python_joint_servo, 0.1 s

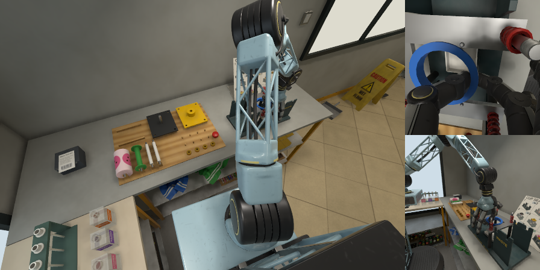R joints 14 47 -39 99 49 47 96, 606 -457 140, 14 2 -99, -99 -8 -14, 0, tips 0 -11 175, 30 94 176, 0 10 177, -30 95 176. Torso joints 545. Base. Head -19 53. Camera 10 179 888, 57 -20 -80, -33 -94 0
arm.servo_j([0.253, 0.824, -0.685, 1.736, 0.863, 0.815, 1.682])
arm.gripper.move(0.000)
arm.move_thumb(0.000, -0.011, 0.175)
arm.move_index(0.030, 0.094, 0.176)
arm.move_middle(0.000, 0.010, 0.177)
arm.move_ring(-0.030, 0.095, 0.176)
torso.move(0.545)
base.move(0.000, 0.000, 0.000)
head.move(-0.335, 0.927)

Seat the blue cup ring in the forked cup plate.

arm.servo_j([0.253, 0.824, -0.685, 1.735, 0.863, 0.816, 1.682])
arm.move_thumb(0.000, -0.012, 0.175)
arm.move_index(0.030, 0.094, 0.177)
arm.move_middle(0.000, 0.012, 0.177)
